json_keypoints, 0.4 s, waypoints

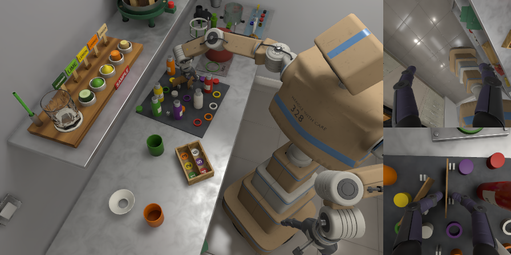R 150 -736 66, -30 -16 -94, -48 88 1, 18, tips 0 -17 146, 0 17 146. L 455 279 441, 0 0 -100, 0 -100 0, 126, tips 0 75 146, 0 -74 147. Base. Camera 795 236 1260, -31 -47 -83, -82 57 -1
{"right": {"points": [186.0, -716.6, 178.5, 158.7, -752.1, 65.6, 140.7, -719.2, 65.9], "thumb": [0.0, -17.2, 146.1], "index": [0.0, 16.9, 146.2]}, "left": {"points": [455.0, 278.4, 561.4, 454.7, 205.6, 441.2, 454.8, 351.7, 441.6], "thumb": [0.0, 74.6, 146.0], "index": [0.0, -74.1, 146.5]}, "base": [0.0, 0.0, 0.000]}

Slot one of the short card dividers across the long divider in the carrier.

{"right": {"points": [186.1, -715.4, 178.7, 156.9, -748.2, 66.1, 143.1, -723.6, 66.1], "thumb": [0.0, -12.2, 146.1], "index": [0.0, 12.9, 146.2]}, "left": {"points": [454.8, 278.5, 561.8, 454.7, 205.6, 441.7, 454.7, 351.7, 441.9]}, "base": [-0.1, -0.1, 0.000]}
